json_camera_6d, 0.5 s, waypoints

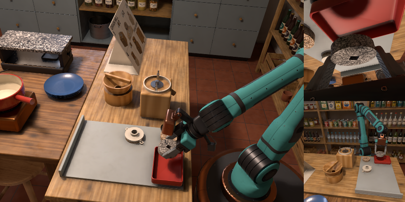R 59 163 993, -63 52 58, -18 63 -76, 74. Camera 860, 5 -77 -64
{"arm": {"position": [0.059, 0.163, 0.993], "rotation": [0.758, 0.580, 0.300, -0.179, 0.627, -0.758], "gripper": 0.074}}

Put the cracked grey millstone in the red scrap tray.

{"arm": {"position": [0.062, 0.199, 0.990], "rotation": [0.766, 0.541, 0.346, -0.098, 0.631, -0.770], "gripper": 0.064}}
